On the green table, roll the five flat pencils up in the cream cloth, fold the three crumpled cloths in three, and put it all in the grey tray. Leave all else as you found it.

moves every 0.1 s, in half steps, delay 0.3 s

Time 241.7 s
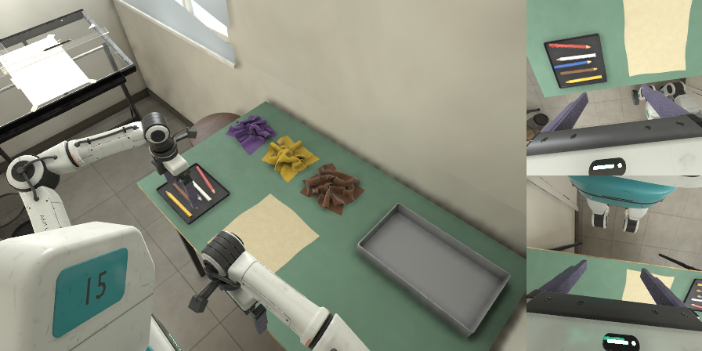C550 R475703319500600500432500573128e531648270 L424706408500600500568500427128e356643377

hold
B500500502
B501500507
B501500515
B501500523
L498500500 B502500530
B503500536
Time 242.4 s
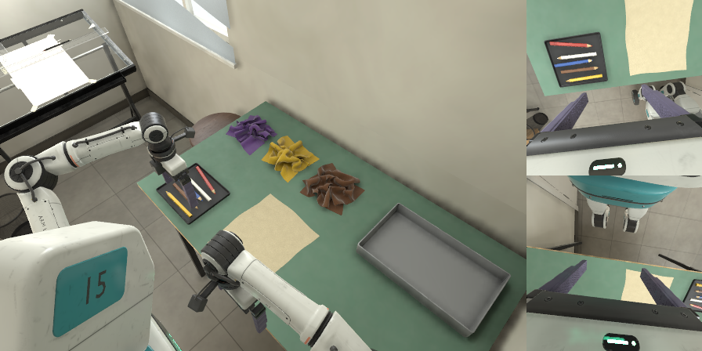C550 R475703320500600500431500572128e531648271 L423706408500600500569500428128e355643376

B503500543
L498500500 B503500549
R498500500 B504500555
B504500560
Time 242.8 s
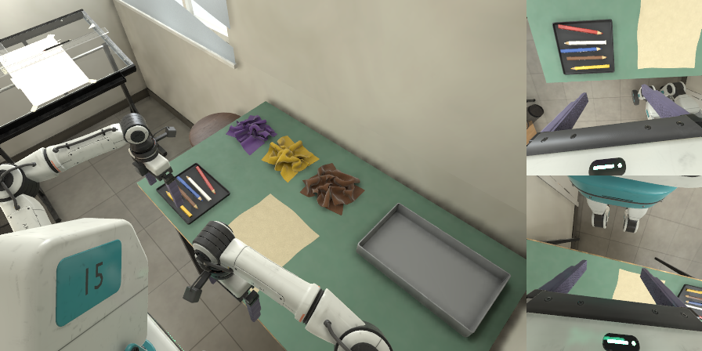C550 R469703326500600500424500565128e530648281 L409706409500600500576500435128e346643371

B505501565
B505501570
B505500573
B505500576
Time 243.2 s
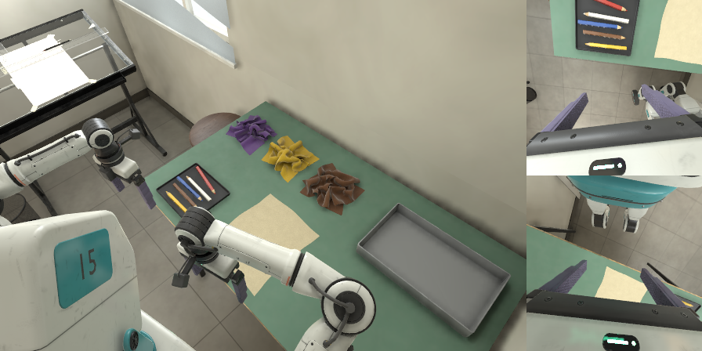C550 R461703333500600500415500553128e527648300 L388706406500600500585500447128e330643357

L500500498 B505500578
R498500500 B506501580
B506501581
B506500582
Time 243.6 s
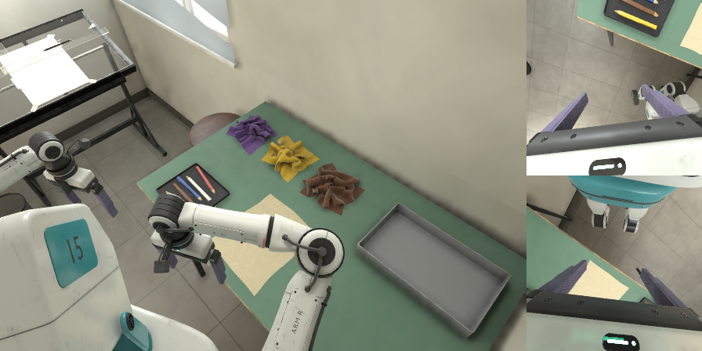C550 R443703343500600500404500529128e518648324 L355706394500600500596500471128e313643336

B505500582
B505500581
B506501579
B506501576
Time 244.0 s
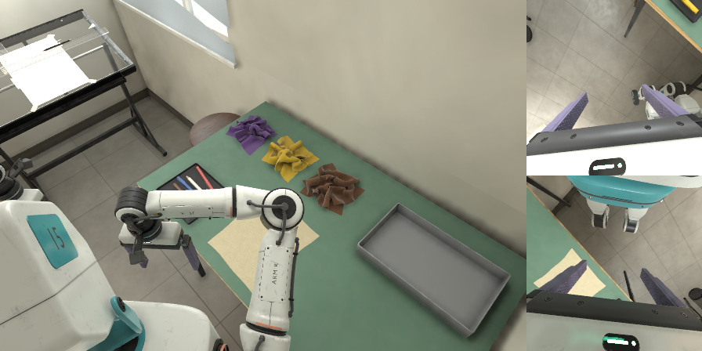C550 R424703347500600500400500505128e501648348 L326706375500600500600500496128e300644309

B505500573
B504500570
B504500566
B505500561
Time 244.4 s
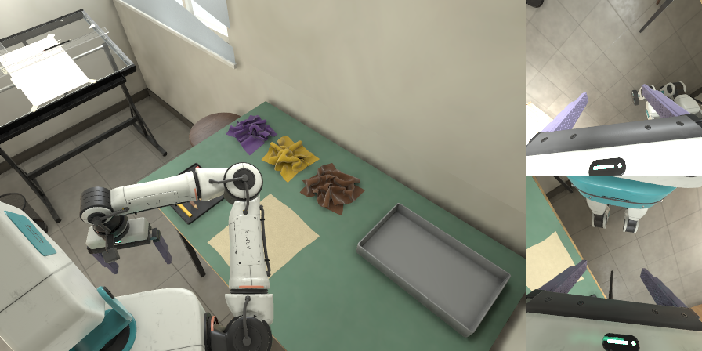C550 R406703347500600500402500480128e479648367 L303706351500600500598500520128e294644279

B504500555
B503500550
B503500544
L500500502 B503500538
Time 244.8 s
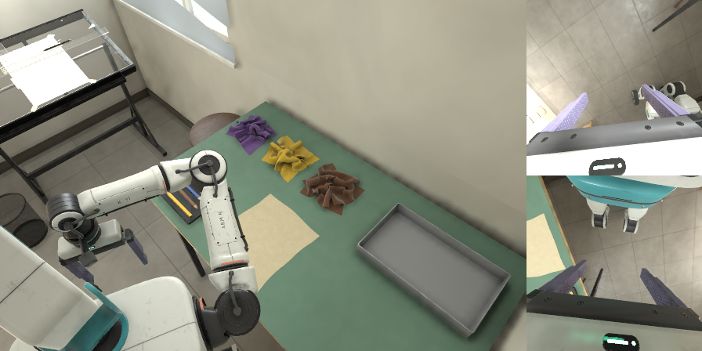C550 R391703344500600500408500461128e459648378 L290706327500600500592500539128e295644254

R500500502 B502500530
B502500523
B501500516
R502500502 L500500502 B501500509
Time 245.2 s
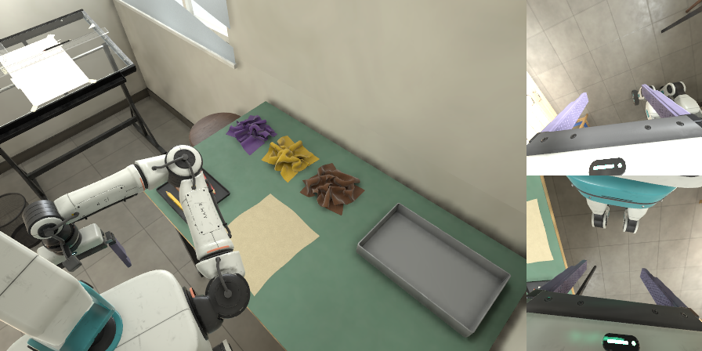C550 R382703340500600500414500450128e443648383 L284706310500600500586500551128e299643238

B503500503
B512500500
B525500500
B539500500
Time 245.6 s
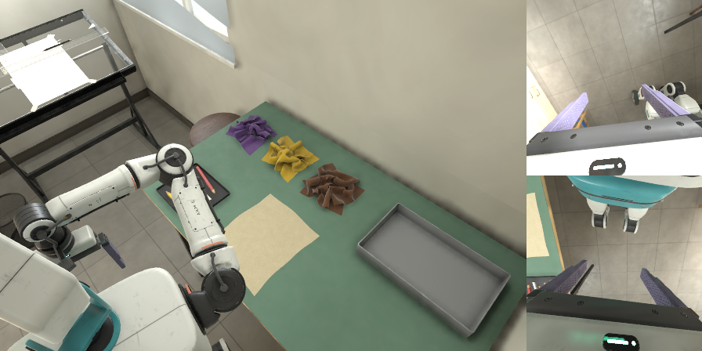C550 R379703339500600500416500446128e438648385 L282706305500600500584500554128e301643232

B550500500
B556500500
B559500500
B557500500
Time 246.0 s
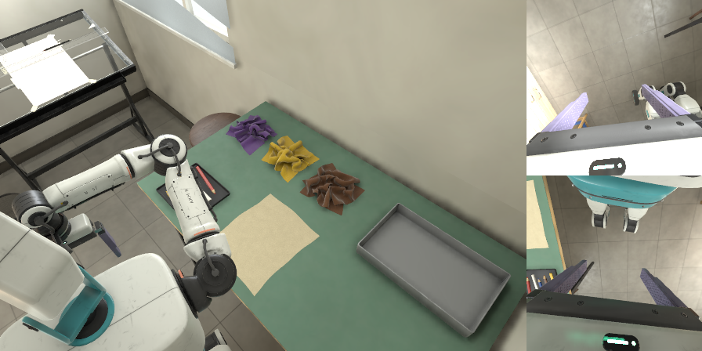C550 R374703347500600500416500446128e432648393 L277706313500600500584500554128e296643241

B552500500
B544500500
B533500500
B519500500
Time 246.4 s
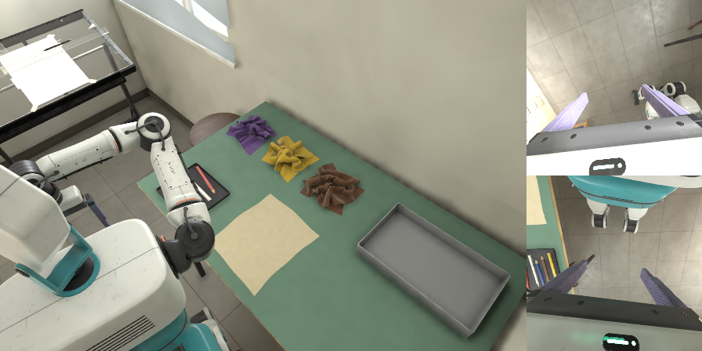C550 R360703369500600500416500446128e418648415 L263706335500600500584500554128e282643262

B506500499
B500500495
B500500489
L500500502 B501500481
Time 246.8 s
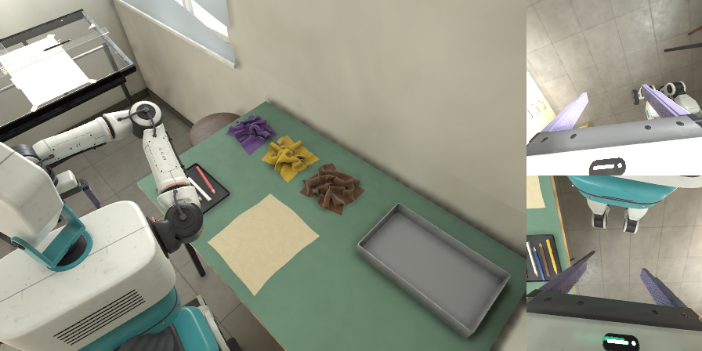C550 R351704383500600500416500446128e410648428 L254706349500600500584500554128e273643275

B502500473
B503500466
L500500502 B504500460
B504500454
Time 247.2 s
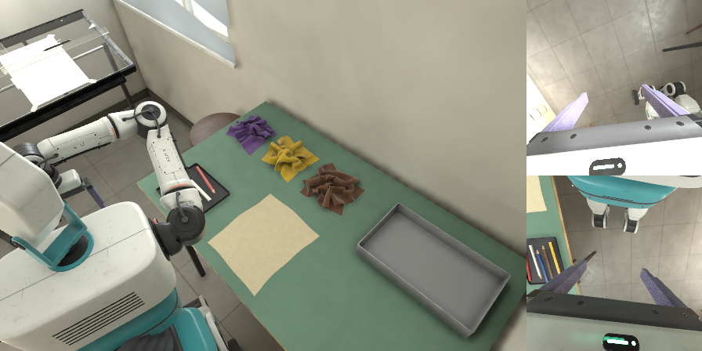C550 R354703384500600500413500450128e414648427 L256706354500600500586500550128e272643279

L500500502 B504500447
B504500442
B504500437
B504500432
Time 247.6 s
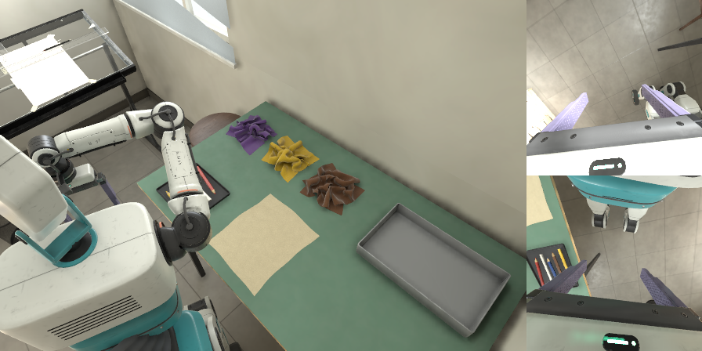C550 R362703390500600500408500462128e426648426 L261706374500600500592500539128e267643296

R502500500 B505500428
L502500502 B506500426
B506499423
B505499420
